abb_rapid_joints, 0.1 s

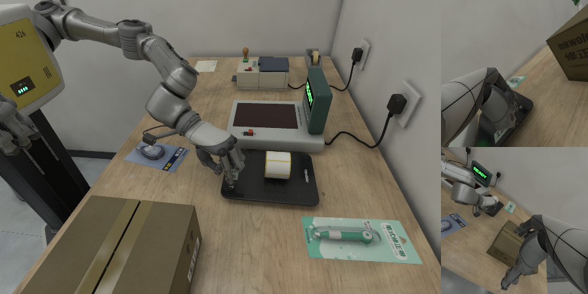R joints 33 104 -6 110 -84 76 -152, 494 -410 276, 0 0 -100, 100 0 0, 104, tips 9 -10 133, 25 112 135, 7 113 135, -11 113 131. L joints 87 4 -71 43 -143 36 -126, 800 -253 42, 39 -19 -90, -81 39 -44, 0, tips 23 -48 87, 19 -51 134, 6 -47 80, -11 -43 72. Torso joints 661. Camera 862 -613 447, -16 75 -64, 98 16 -6
T_ROB_R: MoveAbsJ [33.3,104.0,-6.0,109.7,-83.6,76.3,-151.8], vmax, fine, tool0;
T_ROB_R: g_MoveTo 103.7;
T_ROB_R: Set_thumb [8.8,-9.9,133.1];
T_ROB_R: Set_index [24.9,112.2,134.9];
T_ROB_R: Set_middle [6.5,112.7,135.4];
T_ROB_R: Set_ring [-11.4,113.1,131.4];
T_ROB_L: MoveAbsJ [87.3,3.7,-70.8,42.6,-142.6,36.4,-126.2], vmax, fine, tool0;
T_ROB_L: g_MoveTo 0.0;
T_ROB_L: Set_thumb [22.5,-48.0,86.9];
T_ROB_L: Set_index [18.7,-50.6,134.1];
T_ROB_L: Set_middle [6.4,-47.1,80.1];
T_ROB_L: Set_ring [-10.9,-43.0,71.6];
Set_torso [661.1];

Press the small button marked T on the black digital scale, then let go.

T_ROB_R: MoveAbsJ [33.0,104.3,-5.7,109.8,-83.5,76.2,-151.8], vmax, fine, tool0;
T_ROB_L: MoveAbsJ [90.3,7.2,-70.3,48.3,-139.8,40.8,-126.2], vmax, fine, tool0;
T_ROB_L: Set_thumb [22.6,-47.9,86.8];
T_ROB_L: Set_index [18.7,-51.6,134.1];
T_ROB_L: Set_middle [6.4,-47.1,80.4];
T_ROB_L: Set_ring [-10.9,-43.0,71.5];
